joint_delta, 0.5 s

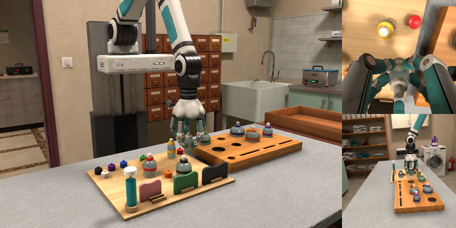R joints -6 49 101 0 29 -44, 587 55 79, 1 0 -100, 64 77 1, 30, tips 0 -22 146, 22 -7 146, 14 19 146, -13 19 146, -21 -7 146. Torso joints 857. Base. Camera 1358 -375 382, -88 42 -23, 43 90 -1

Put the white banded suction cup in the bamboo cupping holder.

R388499468499534612485t500510495i485505492m492488493r508488493l514505492 B500500500
